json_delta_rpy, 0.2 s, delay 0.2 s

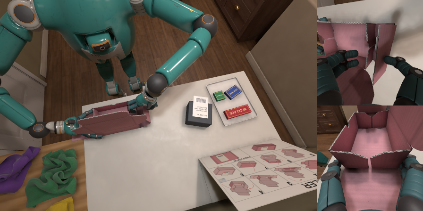R 486 -109 28, -5 88 -47, 100 5 -2, 126, tips 0 -77 145, 12 76 145, -12 76 145. L 491 123 94, 0 -38 -93, 2 93 -38, 53, tips 0 38 130, 12 -32 131, -12 -32 130. Base. Camera 736 158 751, -35 8 -93, 24 97 0

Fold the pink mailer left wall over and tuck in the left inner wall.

{"right": {"grip": 0.99, "thumb": {"thumb_x": 0.0, "thumb_y": 2.3, "thumb_z": 0.7}, "index": {"index_x": 0.0, "index_y": 0.4, "index_z": 0.2}, "middle": {"middle_x": 0.0, "middle_y": 1.0, "middle_z": 0.1}}, "left": {"position": {"x": -0.4, "y": -26.0, "z": -4.8}, "rotation": {"roll": 2.1, "pitch": -0.1, "yaw": -0.1}, "grip": 0.35, "thumb": {"thumb_x": 0.0, "thumb_y": -4.2, "thumb_z": -0.8}}}
